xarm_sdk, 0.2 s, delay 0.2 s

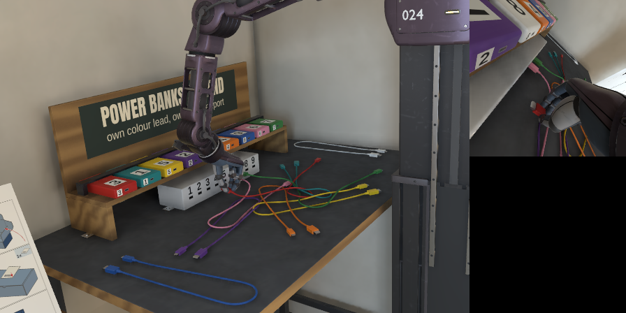R 53 -513 880, -3 0 -100, -99 16 3, 7, tips 12 29 104, 20 51 106, 5 47 105, -9 36 47, -18 35 42. Base. Camera 996 246 1322, -76 -59 -29, -59 80 -9
arm.set_servo_cartesian([52.9, -512.9, 880.1, 178.2, 0.0, -99.4])
arm.set_gripper_position(75)
arm.move_thumb(12.0, 29.3, 103.7)
arm.move_index(20.2, 50.9, 105.6)
arm.move_middle(4.9, 47.0, 104.5)
arm.move_ring(-8.9, 36.3, 46.6)
arm.move_little(-18.5, 35.4, 42.4)
base.move(0.0, 0.0, 0.0)

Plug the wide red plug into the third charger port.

arm.set_servo_cartesian([52.7, -546.5, 871.3, 178.0, -0.2, -101.0])
arm.set_gripper_position(0)
arm.move_thumb(15.6, 48.4, 95.8)
arm.move_index(17.5, 36.6, 100.1)
arm.move_middle(4.4, 40.2, 101.2)
arm.move_ring(-9.1, 36.5, 46.4)
arm.move_little(-18.1, 35.4, 42.4)
base.move(-0.1, 0.0, 0.0)
